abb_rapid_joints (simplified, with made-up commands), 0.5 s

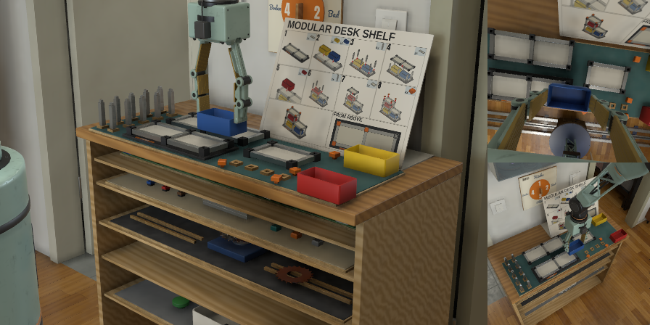R joints -11 40 109 -1 30 12, 750 132 114, 0 -1 -100, 0 -100 1, 107. Torso joints 162. Camera -450 -1080 558, 69 65 -32, 69 -73 -1
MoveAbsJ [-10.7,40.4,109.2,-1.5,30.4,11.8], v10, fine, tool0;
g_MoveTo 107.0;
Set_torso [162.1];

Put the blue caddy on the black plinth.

MoveAbsJ [-15.9,42.1,109.1,0.2,28.8,15.4], v200, fine, tool0;
g_MoveTo 102.4;
